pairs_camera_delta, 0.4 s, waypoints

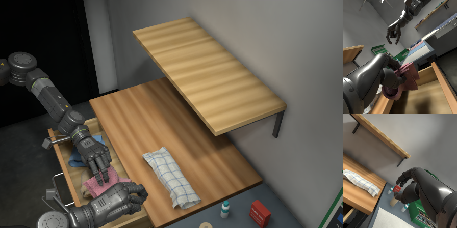R -90 222 957, 56 29 77, 62 -77 -16, 22, tips 15 28 124, 23 66 125, 6 66 125, -10 40 66, -21 39 60. L -215 204 1168, 42 90 10, -44 10 89, 8, tips 18 -32 125, 24 -56 127, 5 -54 127, -10 -43 56, -22 -42 51. Base. Camera 1771, -1 -73 -68

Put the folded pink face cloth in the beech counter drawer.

R: position x=+0 y=+0 z=+0 rotation rx=+0.0 ry=+0.0 rz=-0.1 thumb thumb_x=+0 thumb_y=+0 thumb_z=+0 index index_x=+0 index_y=+0 index_z=+0 middle middle_x=+0 middle_y=+0 middle_z=+0 ring ring_x=+0 ring_y=+0 ring_z=+0 little little_x=+1 little_y=+0 little_z=-1 | L: position x=+15 y=+43 z=-16 rotation rx=+0.7 ry=+5.0 rz=+5.8 grip=-8 thumb thumb_x=-1 thumb_y=-21 thumb_z=-7 index index_x=-3 index_y=+13 index_z=-6 middle middle_x=+0 middle_y=+11 middle_z=-6 ring ring_x=+0 ring_y=+0 ring_z=+0 little little_x=+1 little_y=+1 little_z=+1 | base forward=+0 left=+0 turn_left=+0.0
